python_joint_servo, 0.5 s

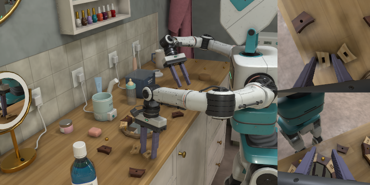R joints 96 49 -84 96 -45 93 -77, 371 -130 134, -42 49 -76, 76 64 0, 47. L joints 114 57 -119 101 -86 81 -81, 481 351 15, 7 12 -99, 85 -52 0, 47. Torso joints 395. Base. Camera 276 1338 715, 21 -90 -39, -98 -21 -5
right.servo_j([1.676, 0.857, -1.461, 1.684, -0.786, 1.622, -1.348])
right.gripper.move(0.047)
left.servo_j([1.997, 0.997, -2.070, 1.755, -1.509, 1.421, -1.417])
left.gripper.move(0.047)
torso.move(0.395)
base.move(0.000, 0.000, 0.000)

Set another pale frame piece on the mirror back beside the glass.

left.gripper.move(0.028)
